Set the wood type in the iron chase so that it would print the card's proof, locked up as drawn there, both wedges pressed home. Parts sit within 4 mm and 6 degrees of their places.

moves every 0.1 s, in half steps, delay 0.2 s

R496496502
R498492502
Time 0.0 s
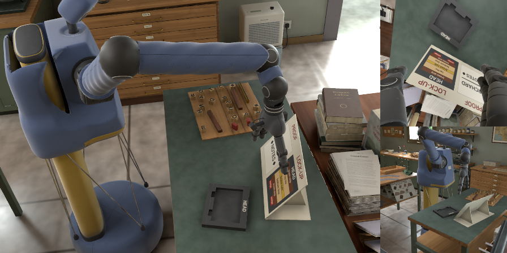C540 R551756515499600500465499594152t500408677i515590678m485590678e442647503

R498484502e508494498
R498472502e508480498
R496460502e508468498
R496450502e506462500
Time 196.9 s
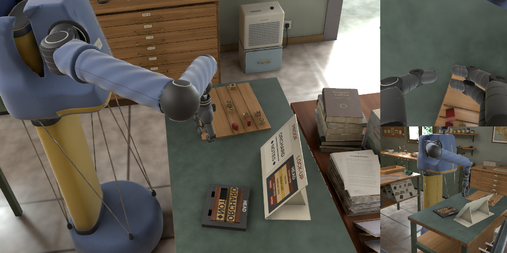C540 R494809606500600500468500595026t500475659i515524661m485523660e485684509

R489508556500518500500e530508548
R493510528502510500500e511512519
R496508510502504500500e500514500
R498504504e496510492
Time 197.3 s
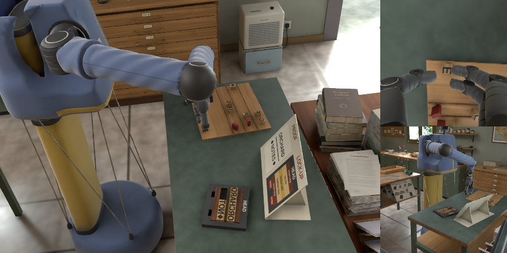C540 R492810621500600500485500599026t500475659i515524661m485523660e492683522

hold
hold
hold
R498504502
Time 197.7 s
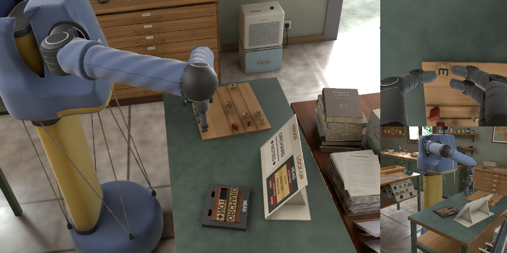C540 R492811621500600501486499599026t500475659i515524661m485523660e493683522

R498510502
R500514502
R500514502
R498512502
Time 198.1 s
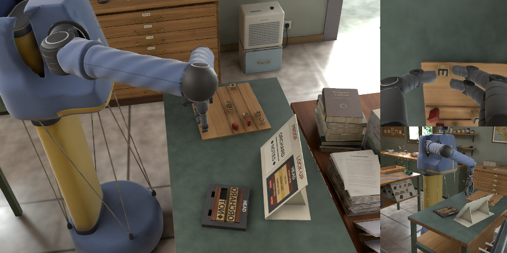C540 R492813622500600501486499599026t500475659i515524661m485523660e493685522

R498506502
hold
R498498502
hold
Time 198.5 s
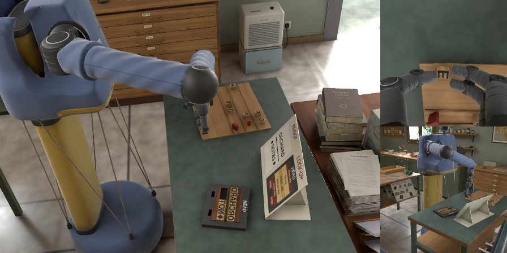C540 R492815622500600501486499599026t500475659i515524661m485523660e493687522

hold
Rt500505500i500494500m500495500
hold
Rm500495500
Rt500503500i500494499m500495500
Rt500500499i500498499m500498499
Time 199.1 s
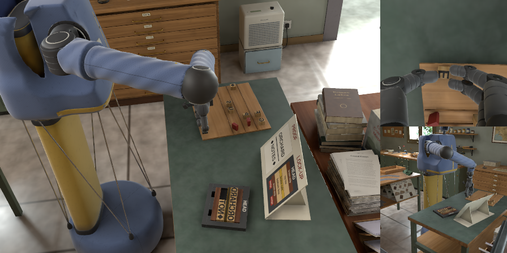C540 R492815622500600501486499599018t500479659i515519661m485519661e493687522

Rt500502498i500497498m500497498
R498494502
R498484502t500504498i500496498m500497498
R498466500m500497499
R498448496498498500500
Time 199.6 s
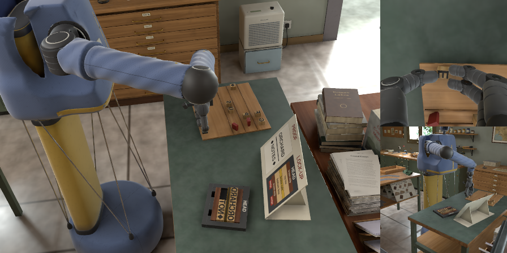C540 R492815622500600501486499599018t500478659i515519661m485519660e493686522

R501446482498492500500e483462473
R504458460500484500500e468466452
R507476432500476500500e452478426
R511488406500468500500e436488411
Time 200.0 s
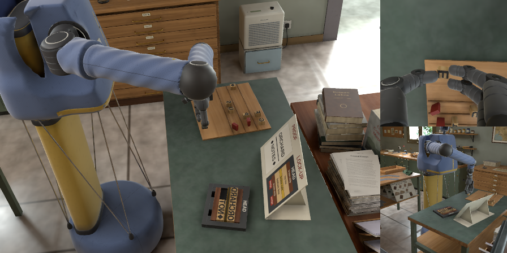C540 R493804617501600500480500598018t500478659i515519661m485519660e489678517

R513496391498462500500e427492402
R516498387498460500500e421496404
R516498385498458502500e416502408
R516496387498458500500e414500414
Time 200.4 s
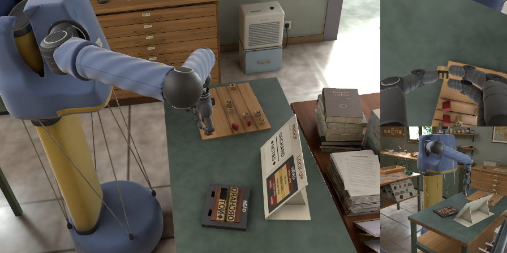C540 R496803598500600500458500591018t500478659i515519661m485519660e475676498

R516496385498458500500e410500415
R514498385498458500500e413502428
R516498383498458500500e413502432
R516496385498458500500e415504438
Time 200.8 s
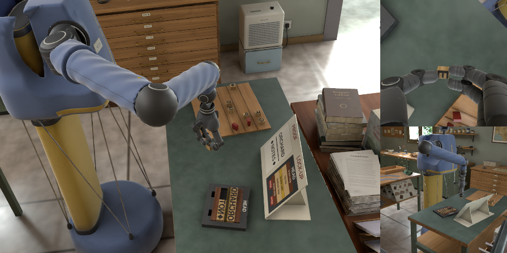C540 R500803570500600500430499571018t500478659i515519661m485519660e457676480

R516496385498460500500e419504446
R514498385498460500500e422508452
R516496385498458500500e428506458
R516498387498458498500e436506467
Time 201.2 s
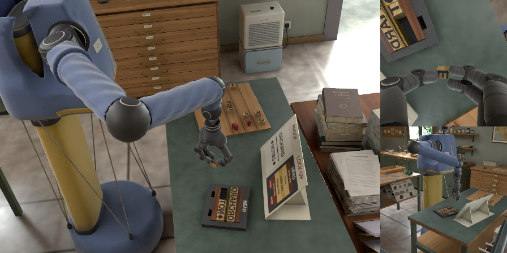C540 R504804548499600501414499550018t500478659i515519661m485519660e439677468

R513506401498464498500
R510514420498472500500
R507520446498480500500
R503518472498488500500
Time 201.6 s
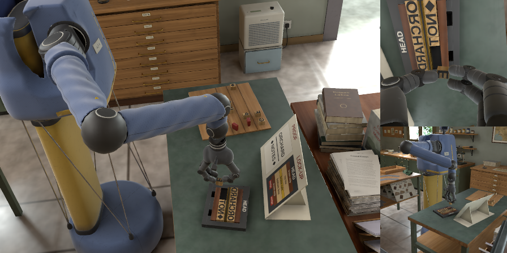C540 R507804525500600501403499524018t500478659i515518661m485519660e428679462

R500512490
hold
R498496502498500498500
hold
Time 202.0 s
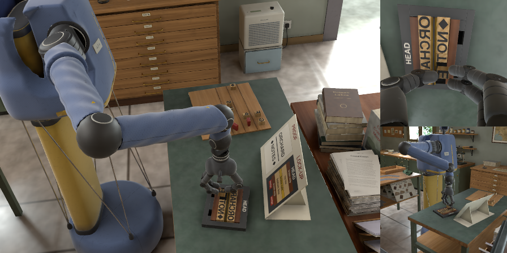C540 R509809519499600500401499517018t500478659i515518661m485519660e427680462

hold
R496504502
R496512502
R498512502
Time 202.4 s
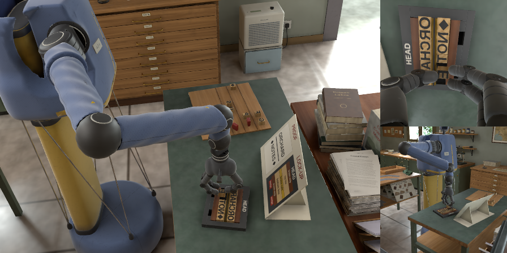C540 R508808519500600500401500517018t500478659i515518661m485519660e427680462

R500506500
R500502500
R502498500
R504498498
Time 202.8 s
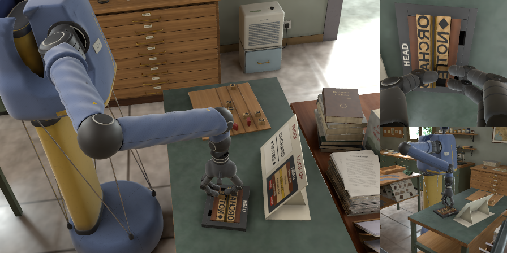C540 R509811519500600500401500517018t500478659i515518661m485519660e427681462

hold
R500500500
R498500500
R498504500
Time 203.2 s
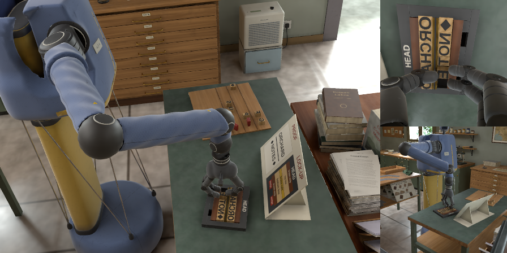C540 R509812518500600500401500517018t500478659i515518661m485519660e428681462

R498508500
R498508498i500497499
R496508498
R496506500e494516496
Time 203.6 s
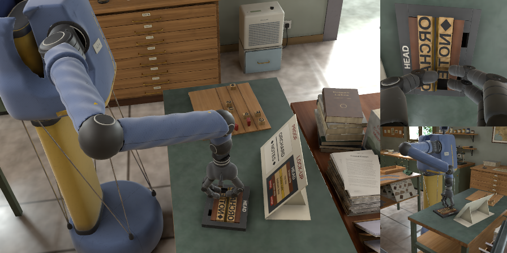C540 R509814517500600500401500517018t500478659i515519661m485519660e428682462

R498504500e494520496
R498502500
hold
hold
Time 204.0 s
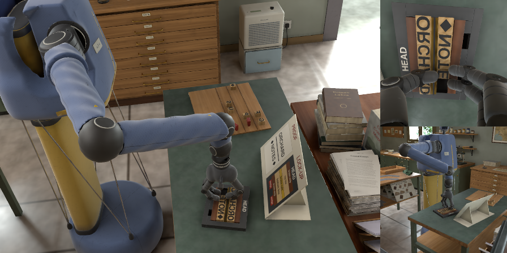C540 R509815517500600500401500517018t500478659i515519661m485519661e427684462

Rt500502499i500498499m500498499
Rt500499500i500499500m500499500
Rt500498500i500502500m500502500
Rt500497500i500503500m500503500
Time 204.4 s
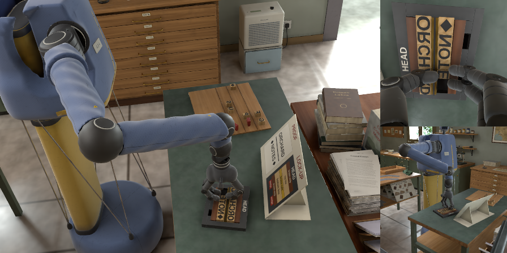C540 R509815517500600500401500517018t500478658i515519661m485519661e427684462

Rt500496501i500504500m500504500
Rt500496501
Rt500496501i500502500m500502500
hold
